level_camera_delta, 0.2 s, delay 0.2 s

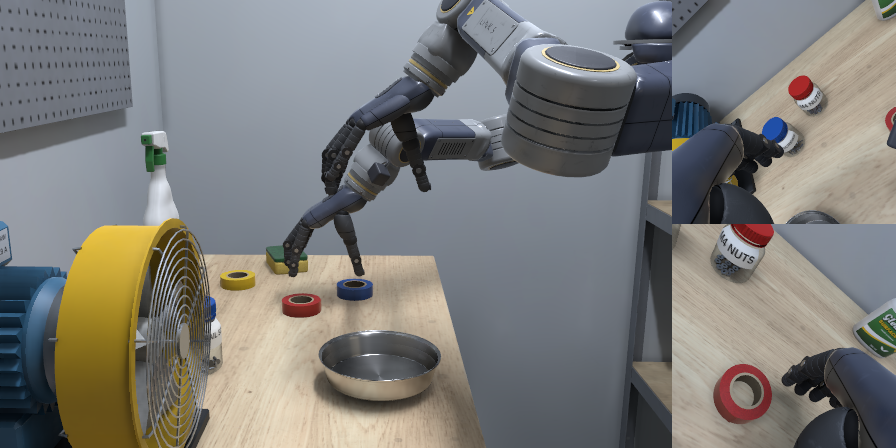R -20 333 1098, 0 100 0, -100 0 5, 92, tips 15 -7 125, 21 100 125, 4 100 125, -13 101 122, -27 97 106. L 53 158 896, 0 100 0, 100 0 -6, 96, tips 15 12 123, 21 -106 124, 4 -106 125, -13 -107 122, -28 -104 102. Camera 396, 0 23 97, 100 1 0

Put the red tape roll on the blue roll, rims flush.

R465515467499500500501t499500500i500500500m500500500r500499500l499503498 L500500499500500500500
